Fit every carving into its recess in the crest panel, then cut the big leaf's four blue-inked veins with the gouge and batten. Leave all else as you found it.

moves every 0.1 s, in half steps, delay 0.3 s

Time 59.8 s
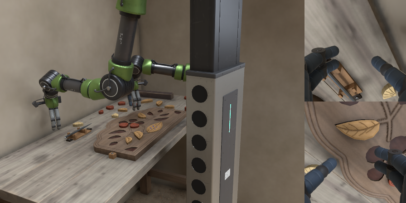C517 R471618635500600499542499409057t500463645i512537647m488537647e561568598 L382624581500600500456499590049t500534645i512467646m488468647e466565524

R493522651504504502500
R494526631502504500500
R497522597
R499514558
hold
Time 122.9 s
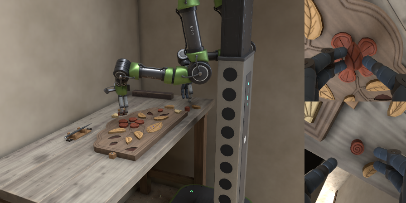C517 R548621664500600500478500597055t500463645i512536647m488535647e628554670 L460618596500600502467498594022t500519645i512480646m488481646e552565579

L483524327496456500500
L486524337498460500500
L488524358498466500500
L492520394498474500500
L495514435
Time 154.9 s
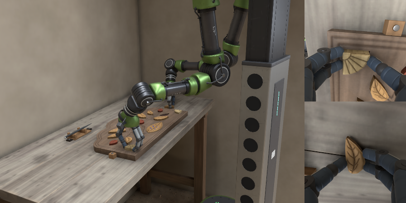C517 R524636681500600500522500598022t500480645i512519646m488519646e599565651 L474631531500600499412501547034t500526644i512475646m488475646e565565564

R498430480505464506500 L502500498
R495428466514444517500 L502484498t500504501i500494501m500494501
R494432456525434534500 L502458500t500504501
R496440452534428545500 L502438500t500502501
R499448450540424547500 L504432500t500501500i500499500
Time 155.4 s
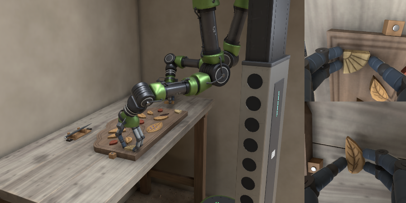C517 R524626680498600501512499599022t500480645i512519646m488519646e600566649 L474631531500600499412500547041t500530644i512472646m488472645e565565564

R500458452544420540500 L504446500
R498468456545416532500 L504466500
R494476458544414524500
R494482460544412518500
R495484462545410512500
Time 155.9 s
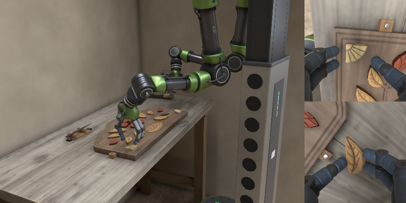C517 R522615671466593517466472590022t500480645i512519646m488519646e614568640 L474621530499600499412500547048t500533645i512468647m488468646e566565564

R497488464545408506500
R497490466544408500500
R495494466544408494500
R493496466543408490500
R493498466543408486500
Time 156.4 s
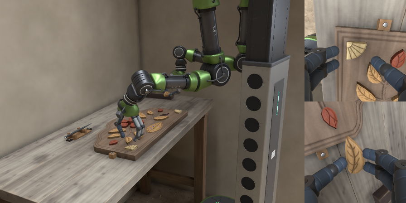C517 R520612663446583516428445542022t500480645i512519646m488519646e620568638 L474620531500600499412500547048t500533645i512468647m488468646e566565564

R493500466541410482500
R493502466540410476500
R491504465537410471500
R491508463537410467500
R488512461533412461500
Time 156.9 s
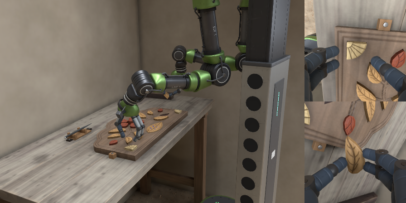C517 R518611657446584505418448476022t500480645i512519646m488519646e619568639 L474620531500600499412500547048t500533645i512468647m488468646e566565564

R488518457530414457500
R486522455526416451500
R486528451521416448500
R485530449518414450500
R487532447514410459500
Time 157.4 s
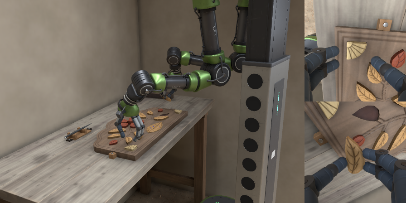C517 R516614649467594499441479422022t500480645i512519646m488519646e609567639 L474620530500600499412500547048t500533645i512468647m488468646e566565564

R489530449511406469500
R492528451506402481500
R492524455503406492500
R495522462502418498500
R495516472500438500500i500493497
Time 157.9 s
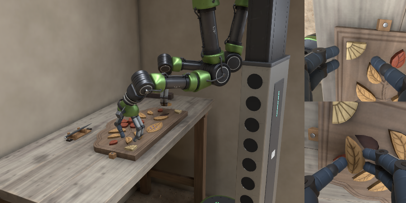C517 R514620640496600500488499401022t500480645i512519646m488519646e600566637 L474620530500600499412500547048t500533645i512468647m488468646e566565564

hold
hold
hold
R502500500500498502500t500505499i500496499m500496499
hold
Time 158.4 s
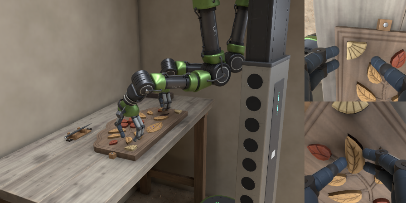C517 R512624633500600500539500408022t500480645i512519646m488518646e603567636 L474620530500600499412500547048t500533645i512468647m488468646e566565564

Rt500505499
hold
R502508500500496500500
R502518500498492500500
R502526500
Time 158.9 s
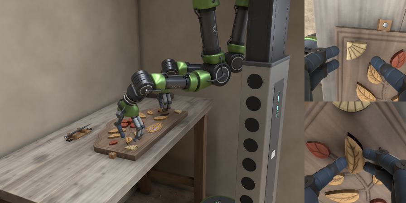C517 R512624633500600500542500409022t500479645i512519646m488519646e604567636 L474620530500600499412500547048t500533645i512468647m488468646e566565564

R504528500
R502528500500498500500
R502526500
R502518500
hold
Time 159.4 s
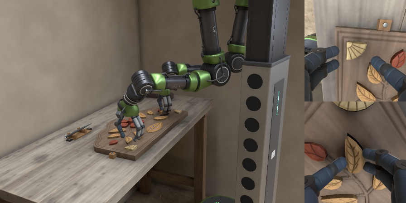C517 R512628633500600499545500411022t500479645i512519646m488519646e604567636 L474620530500600499412500547048t500533645i512468647m488468646e566565564

hold
Rt500506498i500495498
Rt500507498i500494498m500495499
Rm500494499
Rt500504499i500497499m500497499 L489494517t500496500i500505500m500505500
R502504500t500499500i500500501m500500499 L472484549500504500500
Rt500498500i500502500m500502500 L449476583500506500500t500496500i500505500
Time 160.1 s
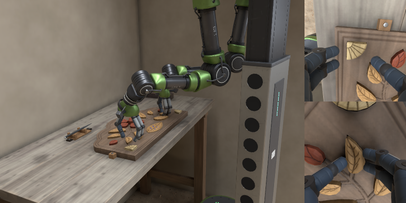C517 R512631633500600500545500411022t500480645i512519646m488519646e604567636 L474620530500600499412500547048t500533645i512468647m488468646e566565564

Rt500497500i500503500m500503500 L434474610502508500500t500496500i500505500m500504500
R502502500t500496500i500505500m500504500 L425476627502508500500t500500501i500501500m500500501
R502498500t500491501i500509501m500510501 L422480636502510500500t500497500i500503500m500503500
R502482500t500487501i500513501m500513501 L420484640502510502500i500502500
R504458500t500488501i500512501m500512501 L418490640502510502500t500497499
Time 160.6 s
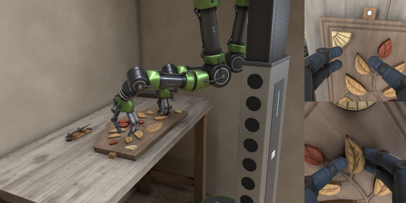C517 R512631632500600500545500411025t500478645i512520646m488520646e604567636 L466617543500600499413501550036t500528645i512474647m488474646e563566558

R508438519500506500500t500495500i500506500m500506500 L418496640502508502500t500500501i500501500m500501500
R519434553500514500500t500501500i500501500m500501500 L418502640502508502500t500497500i500502500m500502500
R531442594500524500500i500498500m500498500 L420506640502510500500t500499500i500500501m500501500
R539450625500532500500 L420512640502510500500i500499500m500499500
R545460643500538500500 L420518640502510500500t500501500i500499500m500499500
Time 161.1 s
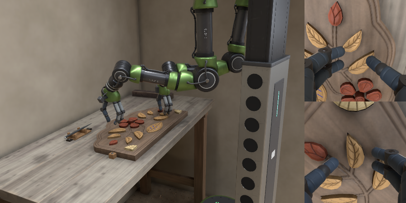C517 R512625634500600500544500410051t500465646i512533647m488534647e605567637 L450615570500600499417501555032t500526646i512476646m488476646e548568553

R548468652500540500500 L420524638502510502500
R550474654502542500500 L427526627502508502500
R550480656502542500500 L437528608500508502500
R550486656502542498500 L455522580
R550490656502542500500
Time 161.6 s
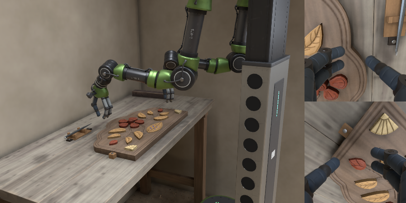C517 R519617656500600499525499403047t500467646i512531647m488532647e610568639 L435618595501600499420501560032t500525645i512476647m488476646e531566559

R550494658502542500500 L492504521
R550498658502542500500
R550502658502542500500
R548508658502542500500
R548512658502542498500
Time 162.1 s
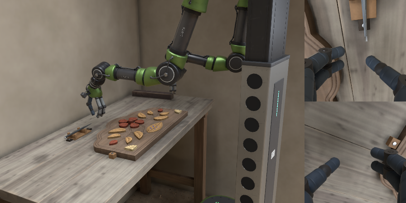C517 R529614690499600499494499400047t500467646i512531647m488532647e608567643 L426622611500600499422501563032t500525645i512476647m488476646e519563566

R548516658502542498500
R548520658502542500500
R548524658502542500500
R545524647502540500500 L502498498
R540524627502534500500
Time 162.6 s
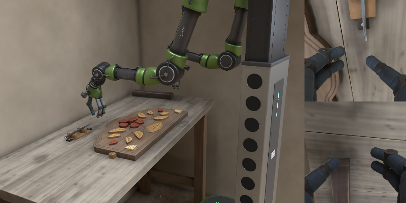C517 R538616718500600499468499405047t500467646i512531647m488532647e601566650 L426622611500600499422500563032t500525645i512476647m488476646e519563566

R528520592502526500500
R517512553
R508504523
hold
hold
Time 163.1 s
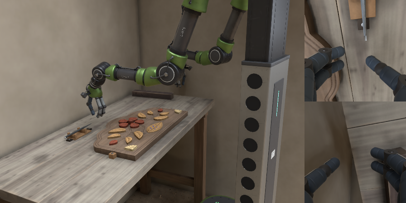C517 R546621747500600499444499417047t500467646i512531647m488532647e592560668 L426622611500600499422500563032t500525645i512476647m488476646e519563566

hold
hold
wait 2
R500500496
hold
hold
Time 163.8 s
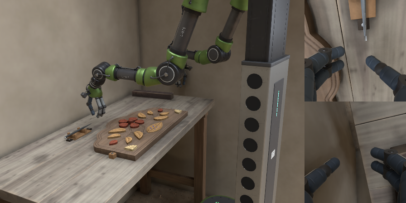C517 R547621749500600500443500418047t500467646i512531647m488532647e592560668 L426622611500600499422500563032t500525645i512476647m488476646e519563566

R502498498
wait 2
B501500501
B507501511
B518503528
B530506545
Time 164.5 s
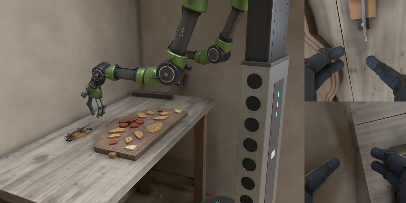C517 R546621749500600500443500418047t500467646i512531647m488532647e592560668 L426622611500600499422500563032t500525645i512476647m488476646e519563566

B537507555
B538508556
B532506547
B521504531
hold
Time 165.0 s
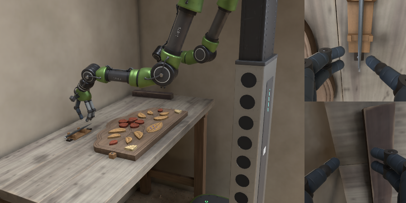C517 R507622746500600499456499410047t500467646i512531647m488532647e565560673 L410623590500600499413501550032t500525645i512476647m488476646e509563560

hold
hold
hold
hold
hold
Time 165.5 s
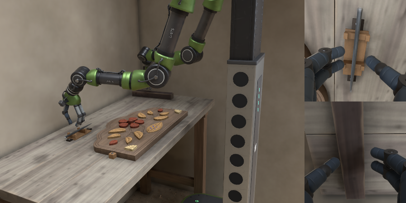C517 R495621742500600500461500408047t500467646i512531647m488532647e557560673 L406621582500600500411500545032t500525645i512476647m488476646e507563558

hold
hold
hold
hold
hold
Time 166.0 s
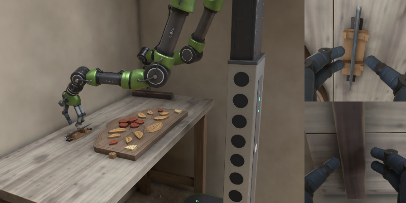C517 R493621743500600500461500408047t500467646i512531647m488532647e556560674 L405623583500600499411501545032t500525645i512476647m488476646e506563558

hold
R506500503t500498500i500502500m500501500
R514498504500502500500t500490500i500510500m500510500
R516498502t500487500i500513500m500513500
Ri500511500m500511500
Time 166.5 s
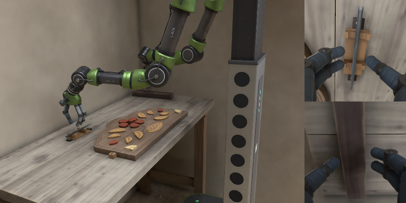C517 R494621743500600500461500408047t500467646i512531647m488532647e556560674 L405622582500600499411500545032t500525645i512476647m488476646e506563558

R506498501
hold
hold
hold
R508534497502502500500t500505500i500495500m500495500 L504524502t500495500i500505500m500505500
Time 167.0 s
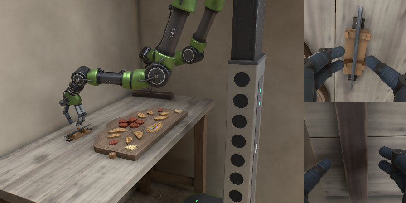C517 R496621743500600500461500408073t500455646i512545647m488544647e557560673 L405622582500600499411500545032t500525645i512476647m488476646e506563558

R513566496502504500500 L505548507502502500500
R513578494t500505500i500495500m500495500 L505560507t500495500i500505500
R506566497t500505500i500495500m500495500 L503554504t500495500i500505500m500505500
R504542499t500505500i500495500m500495500 L502538502t500495500i500505500m500505500
R502524498t500505500i500495500m500495500 L502524500t500495500i500505500m500505500
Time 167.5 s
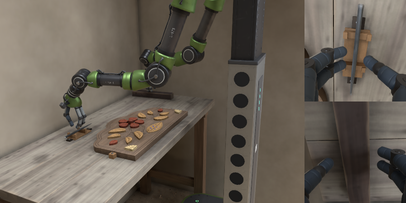C517 R497629743500600500459500409064t500459646i512540647m488540647e557560673 L406628583500600500411500545023t500520645i512480647m488480646e506563558

Rt500505500i500495500m500495500 Lt500495500i500506500m500505500
R502504498t500505500i500495500m500495500 Lt500495500i500506500m500505500
Rt500505500i500495500m500495500 Lt500495500i500506500m500505500
Rt500505500i500495500m500495500 Lt500495500i500506500m500505500
Rt500501500i500499500m500499500 Lt500499500i500502499m500501500
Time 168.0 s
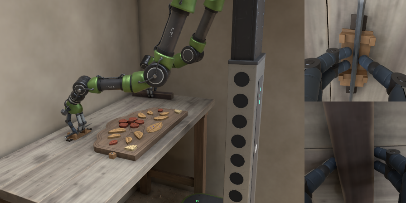C517 R497635743500600500459500409050t500466646i512533647m488533647e556560674 L406633584500600500411500546008t500513645i512488647m488487647e505562558

Rt500509497i500493498m500493498 L500498498t500492496i500507496m500506497
Rt500517495i500487497m500487497 L500492498t500484492i500513494m500512495
Rt500523493i500483496m500482496 L500484498t500479488i500517492m500516492
Rm500483496 L502482500t500480489
Ri500483496m500482496 Lt500481490i500517492
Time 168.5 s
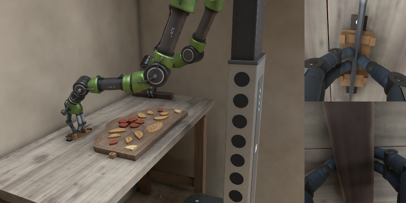C517 R497635743500600500459500409046t500468645i512531647m488531647e556560674 L406633583500600500411500546004t500511645i512490647m488490647e505562558

L502492500i500518492
hold
hold
hold
R502486500t500530489i500476493m500476493 L502498498
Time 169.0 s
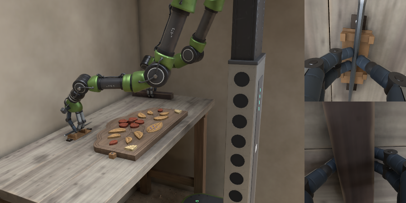C517 R497635743500600500459500409044t500469645i512531646m488531647e556560674 L406631584500600500411500546002t500509644i512490647m488490646e505563558

R502472500t500532487i500474492m500474492
R502442500t500532487m500473492
R500422500t500532487i500473491m500473491
R500430498
R502454498
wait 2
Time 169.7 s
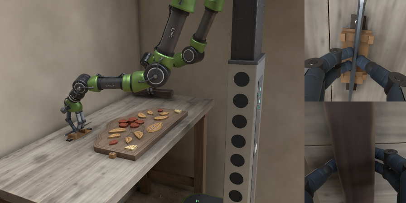C517 R497627743500600500459500409043t500470645i512531646m488531647e558561673 L406631583500600500411500546002t500509644i512490647m488490646e505563558

hold
hold
R500472498 L502470498
R500448496500502504500 L504446500500504502500
R500432482500506520500 L511432507497520508500
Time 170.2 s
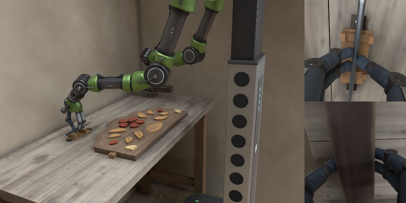C517 R497624743500600500459500409043t500470645i512531646m488531647e558561673 L406631583500600500411500546002t500509644i512490647m488490646e505563558

R498428466499512538500 L524436517496540516500
R499426445495518556500 L535444525493558523500t500482491m500517492
R494422433488522567500 L541446529492570529500
R492424420479524570500 L544448532492576533500
R488426416471524571500 L548448534492578535500
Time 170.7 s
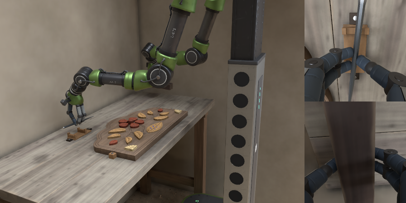C517 R497614740488599500456495410043t500470645i512531646m488531647e561562670 L407622585495600499417497556002t500509644i512490647m488490646e508564558

R487428412465524568500 L552450537493578537500
R485428409459524568500 L554452539493576541500
R485424406454522565500 L560454540495576544500
R484420403450520562500 L566456540498574546500
R484416403445518558500 L573458543500574546500
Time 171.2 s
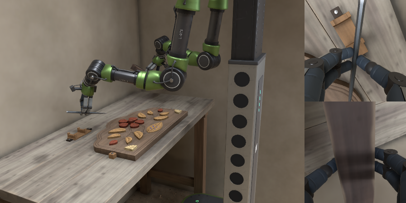C517 R493598723440579490453455424043t500470645i512531646m488531647e579567657 L417611593469595503464486592002t500509644i512490647m488490646e524567555

R482414403441516555500 L579462546504572549500
R482414403437512551500 L584466551506570549500
R480414403434508548500 L592468554510570552500
R480414401430504544500 L602472557514568552500
R480414401427500539500 L609474560520568553500
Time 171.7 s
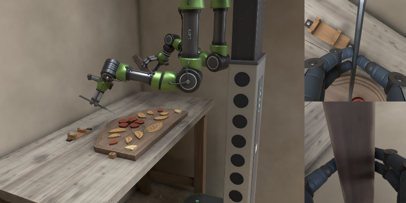C517 R488582703413543477471416454043t500470645i512531646m488530646e589568647 L430603602446581524518483597002t500509644i512490647m488490646e541568551

R480416403425496535500 L617478565524566551500
R480418405426492531500 L623480568530564552500
R480426415432488526500 L630484572536562551500
R485440430443488519500 L634488573540560549500
R491460455462490511500 L638490575546558548500
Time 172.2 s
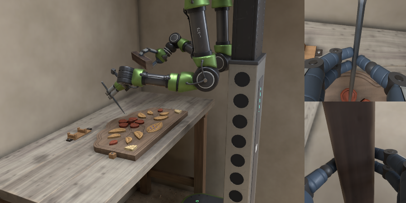C517 R484566685406508467493400496043t500470645i512530646m488530646e593567643 L449598614441558556560486579002t500509644i512490647m488490646e554566547

L636494575549554544500t500483492i500518491
L623498568548548538500
R500496496 L604500555541540529500
L568500537528526518500
hold
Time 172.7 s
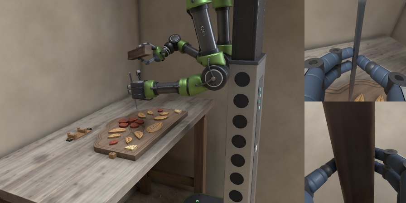C517 R482556675408487463503404526043t500470645i512530646m488530646e594567642 L478595631459515590590494543002t500510645i512490647m488490646e562563541

hold
L506500501
hold
hold
hold
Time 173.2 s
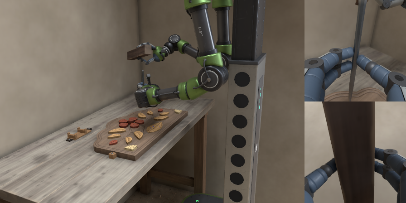C517 R482556674408487462503404526043t500470645i512530646m488530646e594567642 L487594636468501595595497532002t500510645i512490647m488490646e559564540

hold
B496506500
B490516500
B483527499
B477537499
B472546499
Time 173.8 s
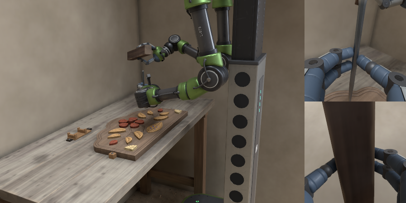C517 R482557673408487462503404527043t500470645i512530646m488530646e595567639 L487595634469502595595497532002t500510645i512490647m488490646e559564536

B468551499
B467554499
B467554499
B468552498
B470548498
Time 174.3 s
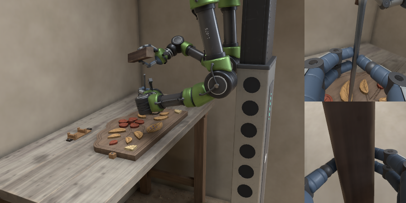C517 R485556646408487463503404526043t500470645i512530646m488530646e597567617 L490594608469501595595497531002t500510645i512490647m488490646e561564515

Lm500518491 B474541499
B480532500
B486522500
B493511499
hold
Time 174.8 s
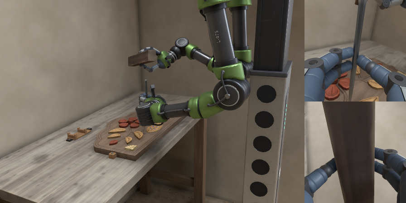C517 R487556614408487463503403526043t500470645i512530646m488530646e600567583 L493594576469501595595497531002t500510645i512490647m488490646e564564480

hold
hold
hold
hold
R507494491 L539522514
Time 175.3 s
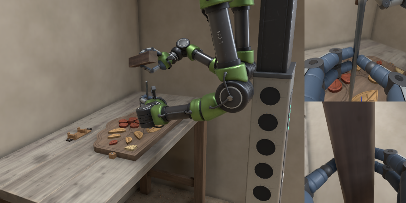C517 R488557614408487463503404527043t500470645i512530646m488530646e600567580 L493595575470501595595497531002t500510645i512490647m488490646e564564477

R509496493 L566544536
R510496497500500502500 L568552540
R512496497 L543544525
R512496497502502502500 L519532508
R513496495 L506522501
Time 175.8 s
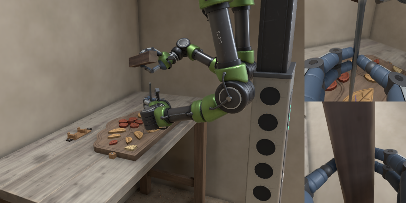C517 R489556612408487463503404526043t500470645i512530646m488530646e601567579 L500599579469501595595497531002t500510645i512490647m488490646e563564473

L502512498
R507496495 L502506498
hold
hold
hold
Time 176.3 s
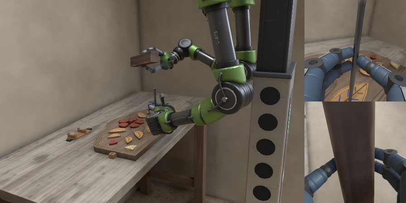C517 R490556612408487464504403526043t500470645i512530646m488530646e602566577 L502604580469501595595497531002t500510645i512490647m488490646e561564473

hold
hold
hold
R502496500
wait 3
R502498500 L502494502
R502498502500500502500 L502490504
R502500504t500531488m500473491 L502494504
R502520504506498501500 L502502502
R498624498543500495500
